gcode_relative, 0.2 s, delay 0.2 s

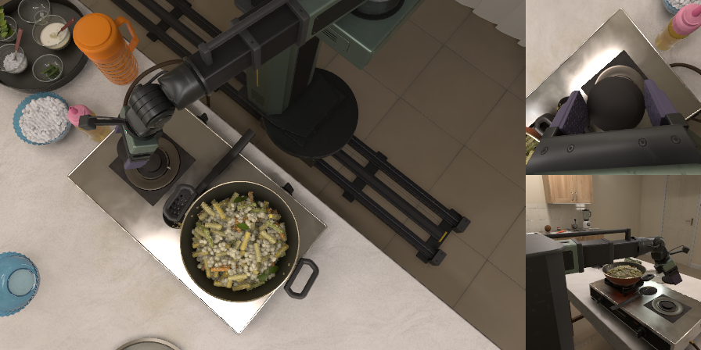R -124 -648 272, -27 -47 -84, -86 50 -1, 78. Camera 263 -640 1096, -14 17 -98, 75 66 1

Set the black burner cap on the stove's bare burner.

G91 G1 X-0.1 Y-0.2 Z-21.4 A0.0 B0.0 C0.0 S68.0
